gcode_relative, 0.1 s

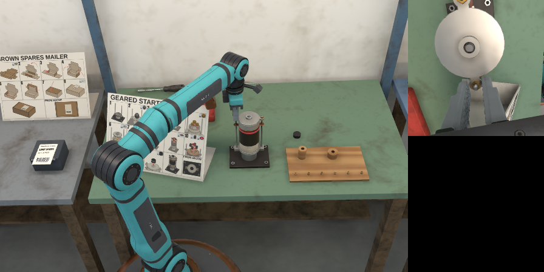R 300 -399 230, 0 0 -100, -96 28 0, 17. Base. Camera -961 81 1391, 71 -20 -68, -33 -94 -7

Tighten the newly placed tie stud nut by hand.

G4 P0
